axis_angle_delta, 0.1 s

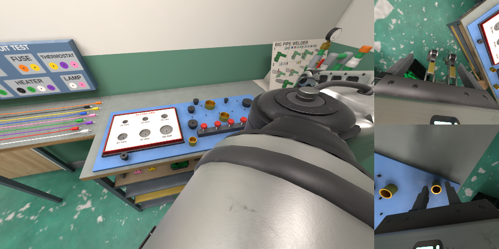R -17 -678 799, 0 0 -100, -99 11 0, 41. L 361 136 1057, 0 0 -100, 0 -100 0, 110. Base. Head -53 46. Camera 88 -65 1215, 42 -56 -72, -80 -60 0

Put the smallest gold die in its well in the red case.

right position: 0.0 0.0 0.0; rotation: -0.62 0.78 0.03 0.3
left position: 0.0 0.0 0.0
base: 0.0 0.0 0.0
head: 0.1 0.0
